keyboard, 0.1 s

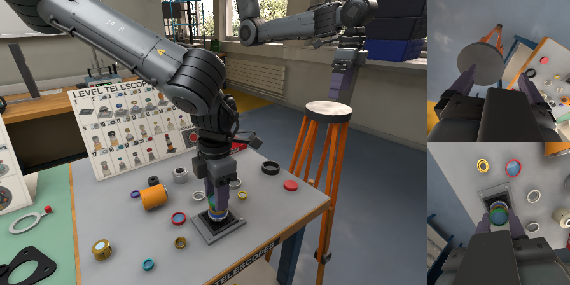R -8 348 372, -1 100 0, -44 0 90, 41. L 383 194 663, 0 100 0, -68 0 -74, 94. Base. Camera 1272, -2 48 88, 100 4 0

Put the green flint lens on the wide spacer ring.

R> f4 x3
